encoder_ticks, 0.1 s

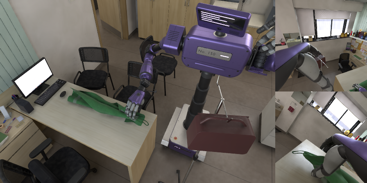R joints -38 39 5 126 -13 -24 50, 540 -520 128, 50 -1 -87, 87 1 50, 125, tips 27 5 218, 37 156 219, 7 157 219, -22 158 213, -48 162 189. L joints 125 41 -45 99 -83 101 -100, 519 191 1134, 13 -59 -80, -99 0 -15, 168, tips 26 19 216, 37 -182 218, 7 -183 219, -22 -184 213, -49 -181 180. Torso joints 635. Camera 1472 23 1593, -61 -33 -72, -45 89 -3
1611,2492,2106,3482,1903,1777,2617,125,27,5,218,37,156,219,7,157,219,-22,158,213,-48,162,189,3465,2510,1534,3175,1106,3198,913,168,26,19,216,37,-182,218,7,-183,219,-22,-184,213,-49,-181,180,635

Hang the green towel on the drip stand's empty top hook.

1644,2472,2079,3433,1877,1804,2625,118,27,8,218,37,151,219,7,152,219,-22,153,213,-48,159,190,3464,2510,1534,3175,1106,3197,913,168,26,18,216,37,-182,218,7,-183,219,-22,-184,213,-49,-181,180,635
